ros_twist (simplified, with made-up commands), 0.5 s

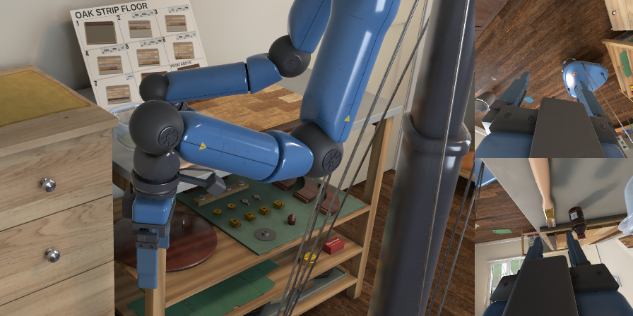R 394 -277 881, -44 -53 -72, 76 -64 1, 48. L 381 457 1008, 0 0 -100, 0 -100 0, 94. Base. Camera 232 1308 1626, 4 -89 -45, -99 -7 7

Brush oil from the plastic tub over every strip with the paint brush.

right_twist: {linear: {x: 0.000, y: 0.005, z: -0.022}, angular: {x: 0.02, y: 0.00, z: -0.12}}
right_gripper: {position: 0.048}
left_twist: {linear: {x: 0.000, y: 0.000, z: 0.000}, angular: {x: 0.00, y: 0.00, z: 0.00}}
left_gripper: {position: 0.094}
cmd_vel: {linear: {x: 0.000, y: 0.000}, angular: {z: 0.000}}
